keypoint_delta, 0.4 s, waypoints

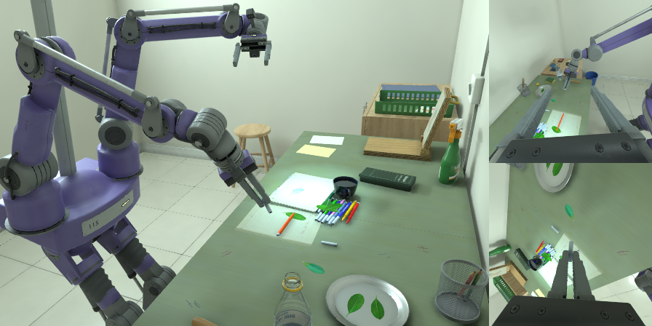R 18 444 790, 47 86 20, -86 49 -9, 8. L 9 160 1116, -13 35 -93, -99 0 14, 80. Camera 617, -2 40 92, 100 6 0

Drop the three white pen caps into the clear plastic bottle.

R489476402509490504524481521 L500500500
